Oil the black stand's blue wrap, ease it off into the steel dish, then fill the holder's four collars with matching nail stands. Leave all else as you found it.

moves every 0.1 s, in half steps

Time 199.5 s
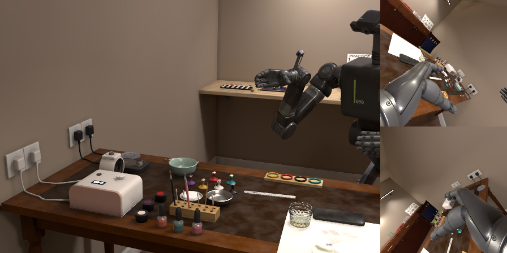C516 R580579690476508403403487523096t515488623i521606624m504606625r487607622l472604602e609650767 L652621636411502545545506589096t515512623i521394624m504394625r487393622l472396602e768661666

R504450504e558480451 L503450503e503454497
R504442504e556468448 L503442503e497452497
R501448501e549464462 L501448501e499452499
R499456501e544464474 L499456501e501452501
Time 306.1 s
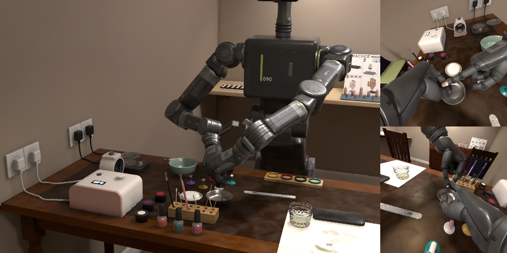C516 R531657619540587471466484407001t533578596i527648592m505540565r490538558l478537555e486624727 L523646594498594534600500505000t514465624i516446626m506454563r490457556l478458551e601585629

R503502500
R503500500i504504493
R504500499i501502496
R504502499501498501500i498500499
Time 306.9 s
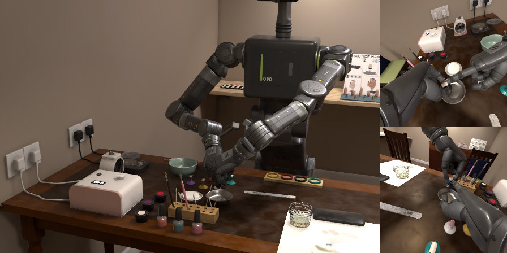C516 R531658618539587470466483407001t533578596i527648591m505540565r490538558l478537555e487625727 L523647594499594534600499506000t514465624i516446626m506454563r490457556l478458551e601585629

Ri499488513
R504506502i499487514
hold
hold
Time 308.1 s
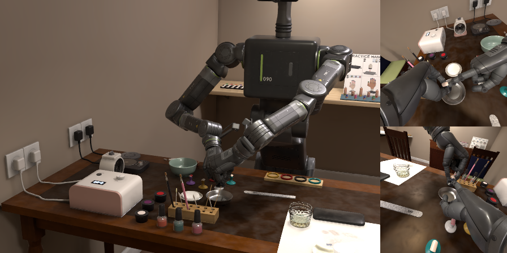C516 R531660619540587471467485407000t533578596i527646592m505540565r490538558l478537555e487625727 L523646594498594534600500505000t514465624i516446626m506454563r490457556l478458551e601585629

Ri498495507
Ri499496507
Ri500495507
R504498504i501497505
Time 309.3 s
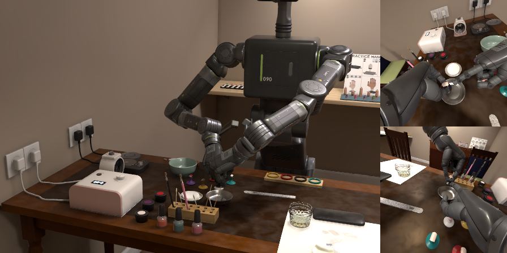C516 R531658623540587471467484407000t533578596i527643597m505540565r490538558l478537555e486624731 L523646594498594534600500505000t514465624i516446626m506454563r490457556l478458551e601585629

hold
R499482511 L503498500500492500500
R496468522 L504500502501482501500
R491460526500502500500 L507504502503472503500
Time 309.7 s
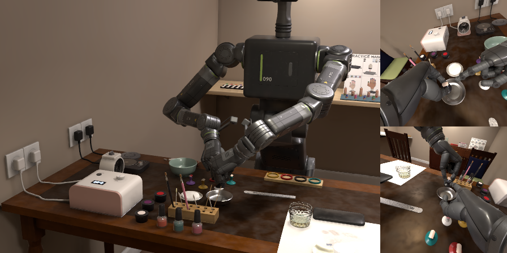C516 R530654626540587471466484407000t533578596i527643597m505540565r490538558l478537555e484622733 L523647594495594534599500514000t514465624i516446626m506454563r490457556l478458551e607587626

R492460524501506499500 L505504503503466503500
R488462513502514496500 L505502503503464503500
R484466503502520496500 L505502503503464503500
R483474493502524496500 L505504503504464504500
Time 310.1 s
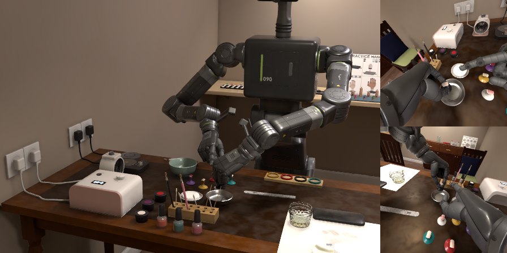C516 R526647627538586467455486411000t533578596i527643597m505540565r490538558l478537555e483621735 L523648594485593533592501540000t514465624i516446626m506454563r490457556l478458551e620590622

R487480488503526495500 L505504503504462504500e539490484
R490482485503526495500 L505504503503462503500
R488482484502524496500 L505502503503462503500
R488484484502524496500 L505504506503464503500
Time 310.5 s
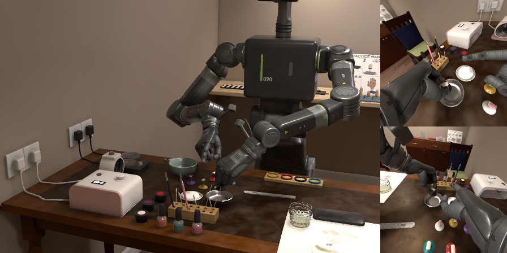C516 R523643624535585462439490421000t533578596i527643597m505540565r490538558l478537555e488625732 L523649595474592529577502563000t514465624i516446626m506454563r490457556l478458551e628587619

R488484484502526496500 L505504506504464504500
R488484484502526496500e519512470 L505504506504462504500
R488484484502524496500 L504504504504462502500
R488484484502524496500 L502504506504464502500
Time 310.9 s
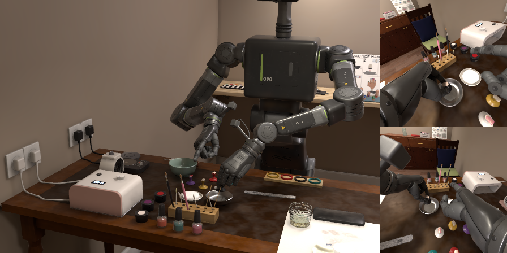C516 R520640620531585457425494434000t533578596i527643597m505540565r490538558l478537555e492628726 L524651595465591523557501582000t514465624i516446626m506454563r490457556l478458551e631587618

R488484484503526495500 L502504506503462503500
R488484484504526496500 L504504504503462503500e498524510
R488484484503524497500 L504504504503462503500
R490486485502522496500 L503502503503466503500
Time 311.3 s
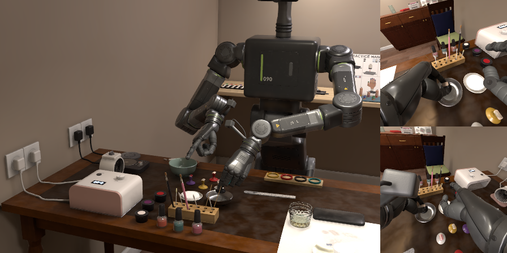C516 R517637616526585454414498449000t533578596i527643597m505540565r490538558l478537555e497630718 L524652596457589514533501594000t514465624i516446626m506454563r490457556l478458551e631593620

R491488487502520496500 L501502504503470503500
R494490490501516499500 L503500503501478501500
R496492496501510499500 L503500503500488500500
R499496499 L501500501500494500500
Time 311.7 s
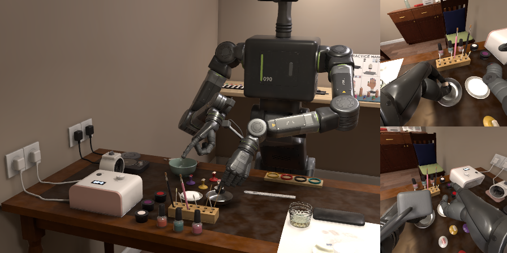C516 R515636614523585452409501458000t533578596i527643597m505540565r490538558l478537555e501631714 L524653596455589509519500598000t514465624i516446626m506454563r490457556l478458551e629597622

R500496500500502500500 L501498501
hold
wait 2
Rt500493507i498495505
Rt497471524i494484516m501501503r500500501
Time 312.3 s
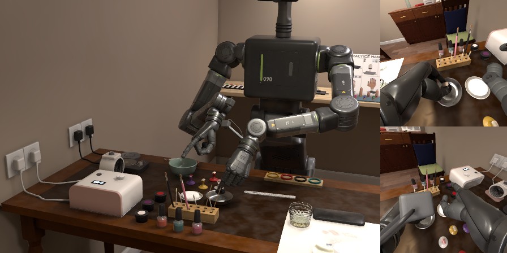C516 R515636614523585452409501458000t533577597i526642598m505540565r490538558l478537555e501631713 L524653596455589509519500598000t514465624i516446626m506454563r490457556l478458551e629597623

Rt490442530i490472522m501502506r500501503l500501501
Rt487428522i491470520m501501507r500502506l501501503
Rt486439506i495476512m501501505
Rt490462497i498489505m500502504
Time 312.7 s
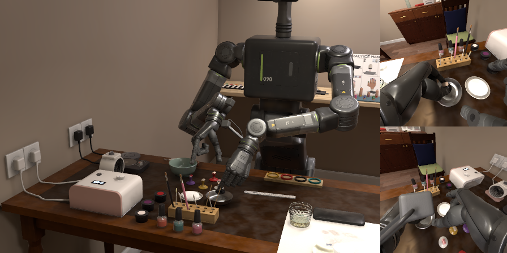C516 R515636614523585452409501458047t523515628i516613621m506541571r490539563l479538557e501631713 L524653596455589509519500598000t514465624i516446626m506454563r490457556l478458551e629597623

Rt494482496m500502503r500500502l500500501
Rr500500502l500501501
hold
Rt500502501i500497501r500501501 L501500501
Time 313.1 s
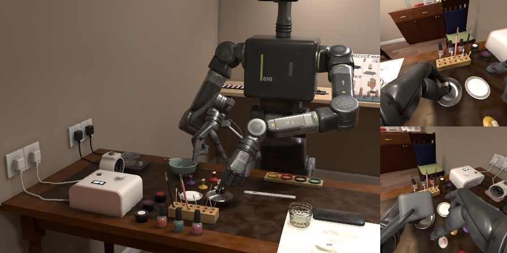C516 R515636614523585452409501458071t515488623i515606624m506543574r490539566l478539559e501631713 L524653596455589509519500598000t514465624i516446626m506454563r490457556l478458551e629597623

R499498501t500508501i500492502 L501510501
R496498501t500512501i500489502 L500520503
R496498501t500513501i500487501 L500526503
R496498501i500488500 L500524503
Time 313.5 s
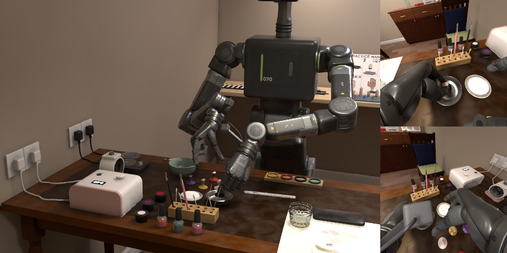C516 R514636614523585452409501458054t515499626i515594626m506543574r490540566l479539559e501631713 L523657596455589509519500598000t514465624i516446626m506454563r490457556l478458551e628599624

R494498502t500504499i500490500 L501518501
R494498502t500502498i500490500 L501512499
R496496501t500507499i500489500 L501510501e497500500
R496496501t500510500i500489500 L501506501
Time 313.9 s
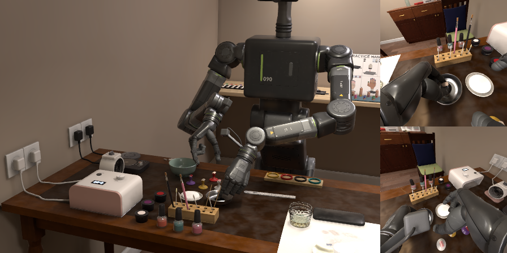C516 R512636614523585452409501458041t515506625i515580626m506543574r490540566l479539559e500631714 L523660596455589509519500598000t514465624i516446626m506454563r490457556l478458551e627600625

Rt500511500i500488500 L501502501
Rt500510500i500487500
Rt500509500i500491500
Rt500510500i500493500
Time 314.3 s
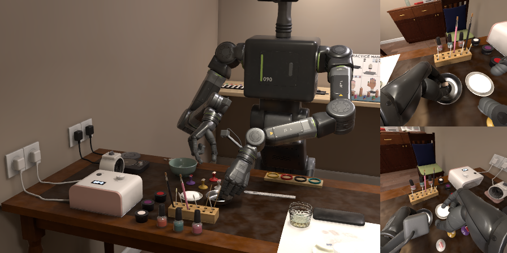C516 R512636614523585452409501458021t515519625i515566626m506543574r490540566l479539559e499631714 L523661596455589509519500598000t514465624i516446626m506454563r490457556l478458551e627600625

Rt500511500
Rt500503499i500494498
Rt501515496i503483494m500500498r500500498l500500499
Rt500504500i500501500m500501500r500500499l501500500
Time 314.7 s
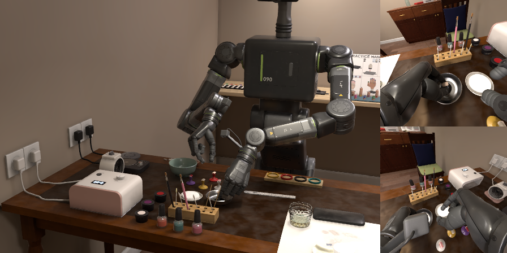C516 R512636614523585452409501458007t515529624i516557624m506543574r490540566l478539559e499631714 L523661596455589509519500598000t514465624i516446626m506454563r490457556l478458551e627600625

Rt501508498i501495498m500500499
Rt501516494i502488494m500500497r500501498l500500498
Rt499498501i499503501m500500501r500500501l500500501
Ri498511504
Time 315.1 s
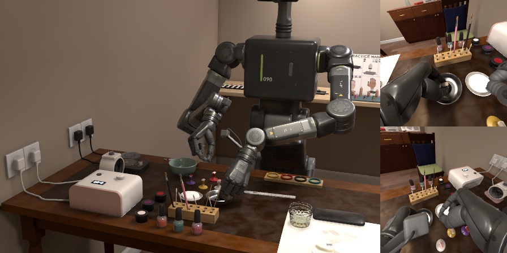C516 R512636614523585452409501458000t516539621i517551622m506544572r490541564l479539558e499631714 L523661596455589509519500598000t514465624i516446626m506454563r490457556l478458551e627600625

Rm500500502 Lt502490497i502510496m500501501r500500501
Lt501499499i500500499m500501504r500501502l501502502
Lt501508500i499488500m500502508r500502505l500501504
L501498501t501512500i499485499m500501509r500502508l500502505
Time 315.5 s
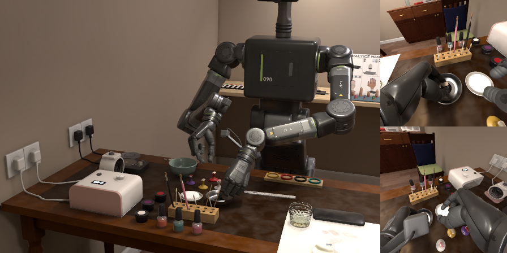C516 R512636614523585452409501458006t515532624i515562626m506544574r490540566l479539560e499631714 L523661596455589509519500598002t515466624i516443625m507456567r490458558l478460553e627600625

Lt500512501i499485500l500501504
Lt500506500i499492500m500501503l500500502
Lm500500502r500500502l501500502
hold
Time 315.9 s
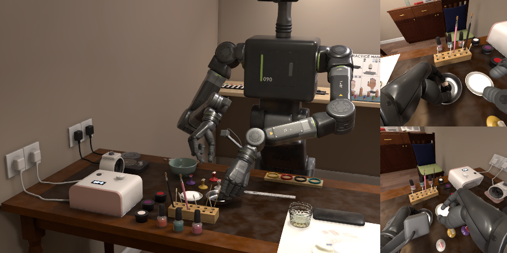C516 R512636614523585452409501458006t515532624i515562626m506544574r490540566l479539560e499631714 L523661596455589509519500598019t515477624i515429625m507457574r490459565l479461558e627600625

L501498501i500501500l500500502
Lr500500501l500500502
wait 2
L503496503
hold
L507488502
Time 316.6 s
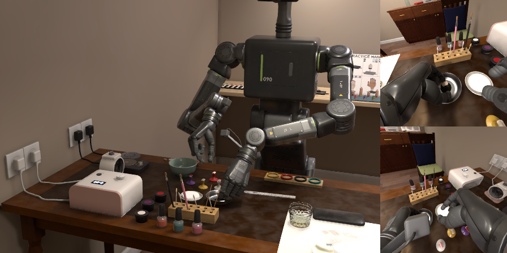C516 R512636614523585452409501458006t515532624i515562626m506544574r490540566l479539560e499631714 L523661597455589509519500598019t515477624i515430625m507457574r490459566l478461560e627601625

L516472500
L529458493500504503500
L544452483500512503500
L557458474501522501500e568458471
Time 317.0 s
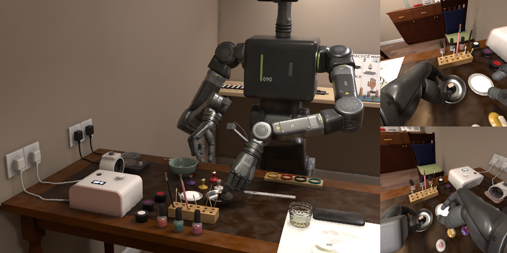C516 R512636614523585452409501458006t515532624i515562626m506544574r490540566l479539560e499631714 L529654595454588510523500597019t515477624i515430625m507457574r490459566l478461560e635597622

L566470466501532501500e574450475
L569480463503538503500e572448479
L566482463502538506500e562444482
L559484467501534504500e546446486
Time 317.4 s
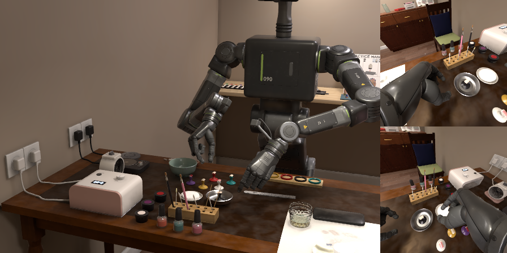C516 R512636614523585452409500458006t515531624i515562626m506544574r490540566l479539560e500631714 L543649588457587523546500589019t515477624i515430625m507457574r490459566l478461560e649586617

L547484472501526504500
L529488482501516501500
hold
L504498502500502500500
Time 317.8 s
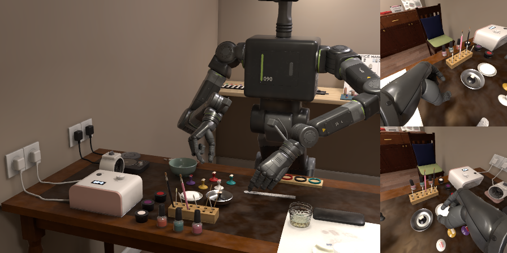C516 R512636614522585452409500458006t515532624i515562626m506544574r490540566l479539560e500631714 L550647584459586529558500582019t515477624i515430625m507457574r490459566l478461560e654580616

hold
hold
R509516489500496500500
R517534477500492500500
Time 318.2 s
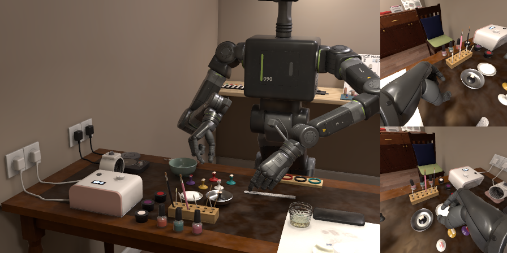C516 R513637613523585452410500457006t515532624i515562626m506544574r490540566l479539560e500631714 L550647584459586529558500582019t515477624i515430625m507457574r490459566l478461560e654580616

R520542471499490501500
R520540471499490501500e506504492
R519540473500492500500e506502492
R518538476500494500500e510504491
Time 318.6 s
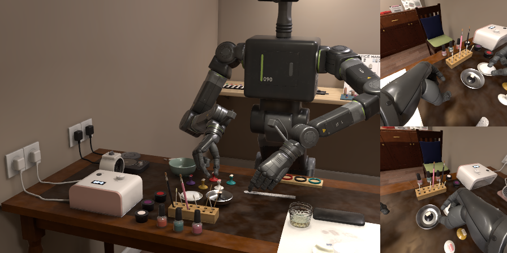C516 R517647607526585454413500451006t515531624i515562626m506544574r490540566l479539560e502632712 L550647584459586529558500582019t515477624i515430625m507457574r490459566l478461560e654580616

R515534478499496501500
R512530484
R506516492
hold
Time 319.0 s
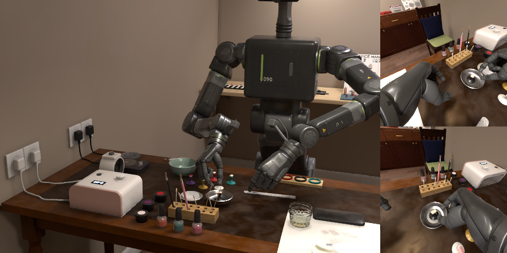C516 R520653603526585454414500449006t515531624i515562626m506544574r490540566l479539560e505633711 L550647584459586529558500582019t515477624i515430625m507457574r490459566l478461560e654580616

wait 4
R499496501
hold
hold
hold
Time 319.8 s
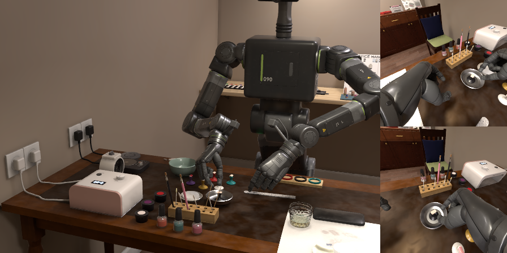C516 R519653603526585454414499449006t515531624i515562626m506544574r490540566l479539560e505633711 L550647584459586529558500582019t515477624i515430625m507457574r490459566l478461560e654580616

R503508495
R506520489500498497500
R508522488
R508518491
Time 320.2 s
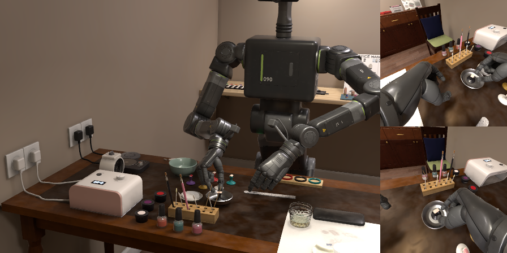C516 R521657600528585455414501449006t515531624i515562626m506544574r490540566l479539560e506633710 L550647584459586529558500582019t515477624i515430625m507457574r490459566l478461560e654580616

R506514492
R506512495
R503506497
hold
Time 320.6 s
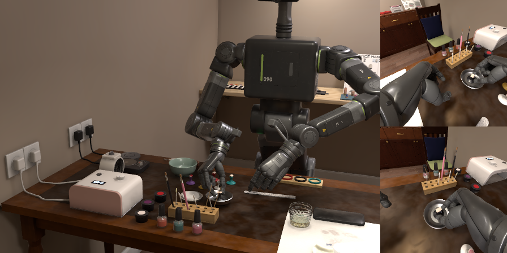C516 R522659599528585455414501448006t515531624i515562626m506544574r490540566l479539560e508633709 L550647584459586529558500582019t515477624i515430625m507457574r490459566l478461560e654580616

hold
hold
R501498501499502501500
R503498500
hold
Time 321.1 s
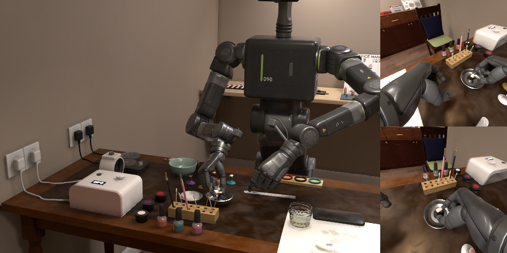C516 R522659599527585454414500449006t515531624i515562626m506544574r490540566l479539560e508634709 L550647584459586529558500582019t515477624i515430625m507457574r490459566l478461560e654580616

hold
R501498501
hold
Rt500503500i500497500
Rt500505500i500495500
Rt500505500i500494500
Rt500505500i501494500
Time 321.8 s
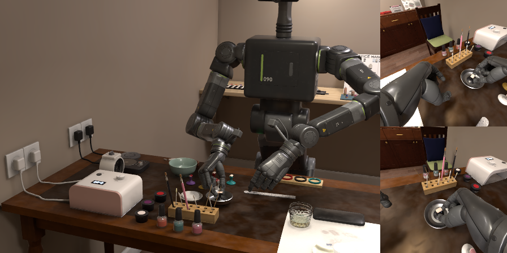C516 R522659599527585454414500449000t515535624i516558626m506544574r490540566l479539560e508634709 L550647584459586529558500582019t515477624i515430625m507457574r490459566l478461560e654580616

Rt500505500i501494500
Ri501494499
Rt500505500i501493499
Rt500506500i501494498
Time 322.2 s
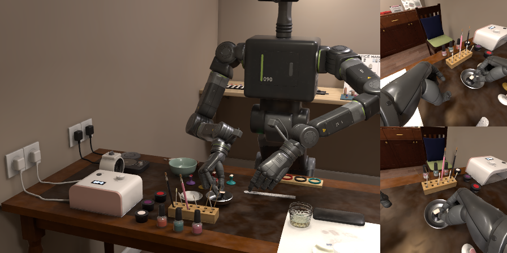C516 R522659599527585454414500449000t515539625i517553626m506544574r490540566l479539560e508634709 L550647584459586529558500582019t515477624i515430625m507457574r490459566l478461560e654580616

Rt500507499
Rt500506499i500498499
Rt501510497i501492497m500500499r500500499l500500499
Rt501511497m500500497r500500497l500500497
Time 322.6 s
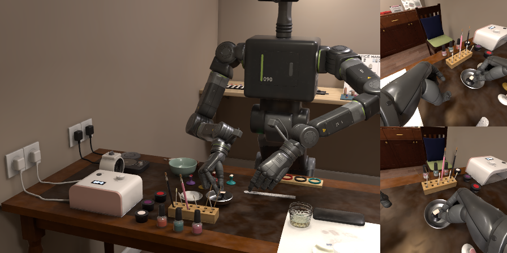C516 R522659599527585454414500449000t514539626i517550625m506544574r490540566l479539560e508634709 L550647584459586529558500582019t515477624i515430625m507457574r490459566l478461560e654580616

Rl501500497
Rt501512497m500500497r500500497
Rm500500497r500500497l501501498
Ri501493498m500500497l500500498
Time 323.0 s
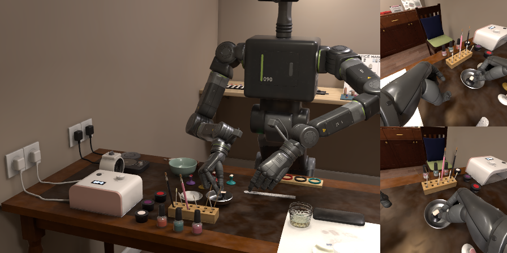C516 R522659599527585454414500449000t514539626i517549625m506544570r490540562l479539556e508634709 L550647584459586529558500582019t515477624i515430625m507457574r490459566l478461560e654580616

Rm500500497r500501497l500500498
Ri501492497m500500497l500501498
hold
Rr500501499
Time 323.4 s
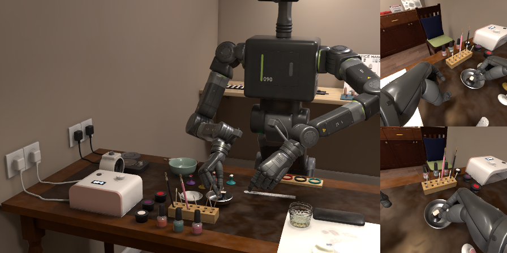C516 R522659599527585454414500449000t514540626i517551626m506544566r490541560l479540554e508634709 L550647584459586529558500582019t515477624i515430625m507457574r490459566l478461560e654580616

hold
hold
hold
hold
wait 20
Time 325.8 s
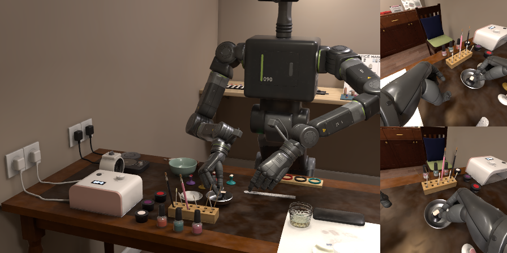C516 R522659599527585454414500449000t514540626i517551626m506544566r490542559l479541554e508634709 L550647584459586529558500582019t515477624i515430625m507457574r490459566l478461560e654580616

R497496505
R494494511
R494490514
R495488512
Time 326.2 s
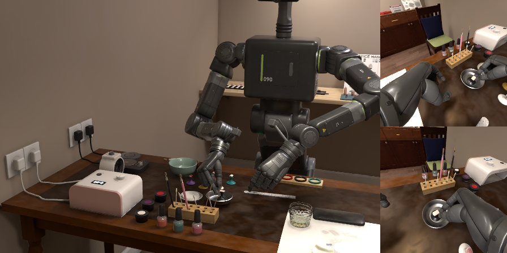C516 R521658600527585454414500449000t514540626i517551626m506544566r490542559l479541554e507634710 L550647584459586529558500582019t515477624i515430625m507457574r490459566l478461560e654580616

R497484511
R497484508
R498488504
hold
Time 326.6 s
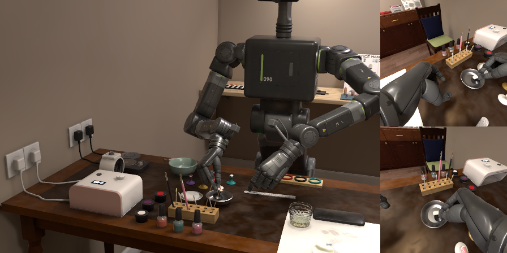C516 R520656602527585454414500449000t514540626i517551626m506544566r490542559l479541554e506633711 L550647584459586529558500582019t515477624i515430625m507457574r490459566l478461560e654580616

hold
hold
hold
hold
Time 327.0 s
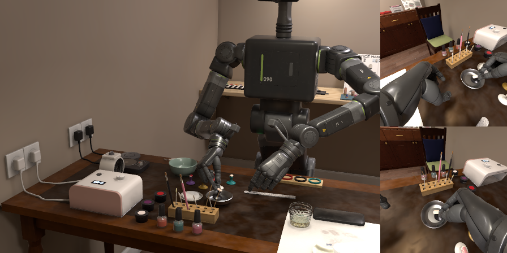C516 R520656602527585454414500449000t514540626i517551626m506544566r490542559l479541554e506633711 L550647584459586529558500582019t515477624i515430625m507457574r490459566l478461560e654580616

hold
hold
hold
hold
